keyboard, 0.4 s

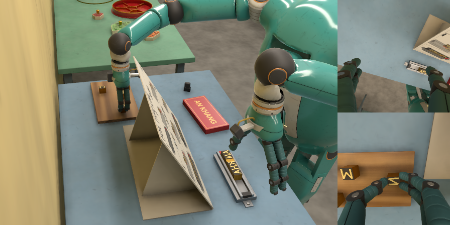R -140 797 1202, 0 100 0, 28 0 -96, 21, tips 0 -20 146, 12 19 148, -12 18 147. L 204 581 659, 0 100 0, -50 0 86, 126, tips 0 75 145, 12 -74 147, -12 -74 147. Base. Camera 836, 2 57 82, 100 -3 0

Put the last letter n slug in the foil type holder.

R> r9 x19 thumb 0 10 -3 index 0 -9 -1 middle 0 -8 -1
